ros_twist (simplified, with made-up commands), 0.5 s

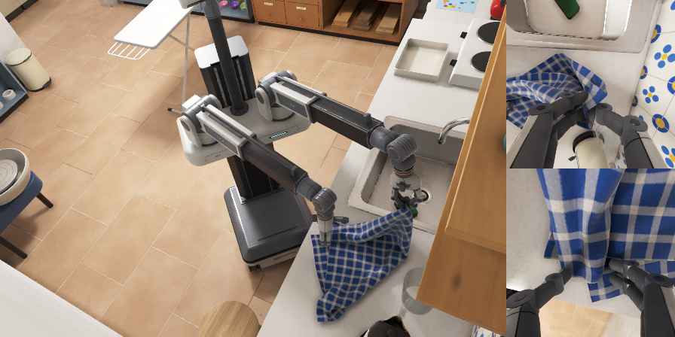R 637 141 930, 0 0 -100, 91 -42 0, 51, tips 0 -35 145, 12 33 147, -12 34 147. L 744 394 1148, 25 8 -96, 68 70 24, 0, tips 0 4 144, 12 -10 145, -12 -9 146. Camera 1329 -107 2336, -62 4 -78, 28 94 -17

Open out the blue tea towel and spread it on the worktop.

right_twist: {linear: {x: -0.011, y: 0.016, z: 0.042}, angular: {x: 0.00, y: 0.00, z: 0.00}}
right_gripper: {position: 0.053}
right_thumb: {thumb_x: 0.000, thumb_y: 0.000, thumb_z: 0.000}
right_index: {index_x: 0.000, index_y: 0.000, index_z: 0.000}
right_middle: {middle_x: 0.000, middle_y: 0.000, middle_z: 0.000}
left_twist: {linear: {x: 0.000, y: 0.000, z: 0.000}, angular: {x: 0.00, y: 0.00, z: 0.00}}
left_gripper: {position: 0.000}
left_thumb: {thumb_x: 0.000, thumb_y: 0.000, thumb_z: 0.000}
left_index: {index_x: 0.000, index_y: 0.000, index_z: 0.000}
left_middle: {middle_x: 0.000, middle_y: 0.000, middle_z: 0.000}
